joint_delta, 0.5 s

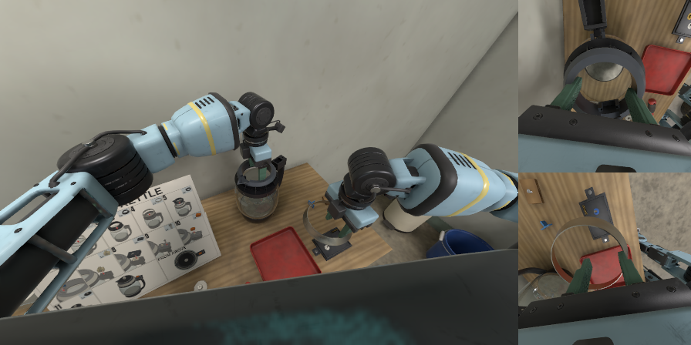R joints 77 61 -77 134 -103 93 -32, 310 -248 189, 0 -1 -100, -97 -24 0, 46. L joints 93 -2 -85 61 83 -92 -12, 505 -51 224, -1 -1 -100, -96 -26 1, 75. Torso joints 512. Base. Camera 100 -10 638, 69 -8 -72, -12 -99 0

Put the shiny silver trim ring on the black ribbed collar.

R458379435502405492624500 L501500501499502497499535 B500500500
